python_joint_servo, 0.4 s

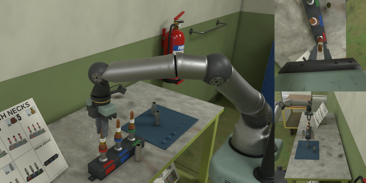R joints -76 47 -50 68 34 80 129, 438 478 996, 0 0 -100, -99 15 0, 21. Torso joints 461. Base. Camera -137 1035 1525, 55 -72 -42, -79 -61 2
arm.servo_j([-1.327, 0.819, -0.866, 1.181, 0.600, 1.394, 2.254])
arm.gripper.move(0.021)
torso.move(0.461)
base.move(0.000, 0.000, 0.000)

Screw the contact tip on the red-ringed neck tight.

arm.servo_j([-1.260, 0.769, -0.712, 1.186, 0.483, 1.350, 1.496])
torso.move(0.462)
